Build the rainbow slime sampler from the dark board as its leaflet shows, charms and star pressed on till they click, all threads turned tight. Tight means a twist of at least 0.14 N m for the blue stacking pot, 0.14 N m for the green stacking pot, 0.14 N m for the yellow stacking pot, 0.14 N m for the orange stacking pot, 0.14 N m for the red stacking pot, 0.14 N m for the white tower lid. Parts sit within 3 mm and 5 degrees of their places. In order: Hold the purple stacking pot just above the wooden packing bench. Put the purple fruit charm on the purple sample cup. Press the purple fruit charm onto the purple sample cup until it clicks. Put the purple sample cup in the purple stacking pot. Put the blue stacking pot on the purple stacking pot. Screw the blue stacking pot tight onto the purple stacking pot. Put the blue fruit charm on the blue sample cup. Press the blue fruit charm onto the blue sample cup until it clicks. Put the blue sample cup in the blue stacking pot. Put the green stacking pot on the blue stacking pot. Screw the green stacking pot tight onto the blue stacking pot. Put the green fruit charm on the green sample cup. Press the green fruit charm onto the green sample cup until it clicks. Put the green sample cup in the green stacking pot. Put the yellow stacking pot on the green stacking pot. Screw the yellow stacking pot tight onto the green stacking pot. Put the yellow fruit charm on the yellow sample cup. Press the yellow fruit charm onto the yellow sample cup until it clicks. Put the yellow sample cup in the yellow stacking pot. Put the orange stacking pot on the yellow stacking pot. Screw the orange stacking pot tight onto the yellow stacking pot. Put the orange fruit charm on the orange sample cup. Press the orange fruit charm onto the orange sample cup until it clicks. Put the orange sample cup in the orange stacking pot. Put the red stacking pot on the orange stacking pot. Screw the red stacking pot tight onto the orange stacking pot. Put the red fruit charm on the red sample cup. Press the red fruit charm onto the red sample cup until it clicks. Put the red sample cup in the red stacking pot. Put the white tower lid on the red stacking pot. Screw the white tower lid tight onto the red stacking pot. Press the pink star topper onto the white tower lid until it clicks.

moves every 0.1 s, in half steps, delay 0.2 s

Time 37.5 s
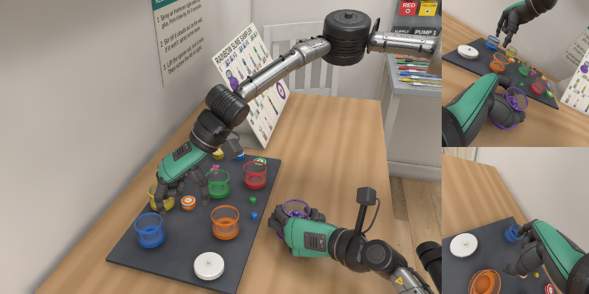C532 R474618379502600500403502478045t515505625i515588625m506543574r490540566l478539559e565555439 L534632387498538593600499502041t515484624i524430625m507426625r490457555l478458551e588615265

R448510497501504503500
R476510499
R491504500
R497500501
hold
